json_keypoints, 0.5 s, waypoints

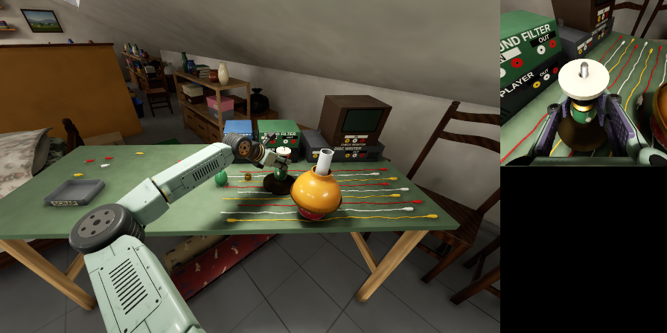R 848 -162 899, 45 -68 -57, -83 -55 0, 39. Base. Camera 244 -5 1309, 81 -5 -58, -6 -100 0
{"arm": {"points": [793.9, -79.9, 967.1, 873.0, -145.8, 898.6, 823.3, -178.5, 898.6]}, "base": [0.0, 0.0, 0.000]}

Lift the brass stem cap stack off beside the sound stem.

{"arm": {"points": [794.9, -81.3, 1012.1, 871.3, -148.2, 943.0, 827.2, -177.7, 943.1]}, "base": [-0.1, -0.2, 0.000]}
